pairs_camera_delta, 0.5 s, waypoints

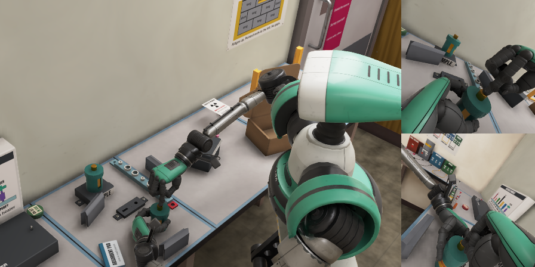R -121 208 1606, -30 91 28, -67 0 -74, 0, tips 21 44 80, 18 45 123, 6 43 74, -10 40 66, -23 39 60. L -126 259 1642, 53 -16 83, 80 40 -44, 42, tips 15 -19 124, 24 -74 125, 6 -76 125, -10 -43 56, -22 -42 51. Base. Camera 1220, 9 -81 -58

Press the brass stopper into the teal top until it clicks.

R: position x=-1 y=+14 z=+12 rotation rx=+1.3 ry=+1.1 rz=-1.2 thumb thumb_x=+0 thumb_y=+1 thumb_z=+0 index index_x=-1 index_y=+4 index_z=+1 middle middle_x=+0 middle_y=+1 middle_z=+0 ring ring_x=+0 ring_y=+0 ring_z=+1 little little_x=+0 little_y=+0 little_z=+0 | L: position x=-2 y=+1 z=-2 rotation rx=-0.1 ry=-0.1 rz=+0.3 grip=-15 thumb thumb_x=+4 thumb_y=-43 thumb_z=-16 index index_x=-3 index_y=+24 index_z=-7 middle middle_x=-1 middle_y=+22 middle_z=-8 ring ring_x=+0 ring_y=+0 ring_z=+1 little little_x=+0 little_y=+1 little_z=+0 | base forward=+0 left=+0 turn_left=+0.0
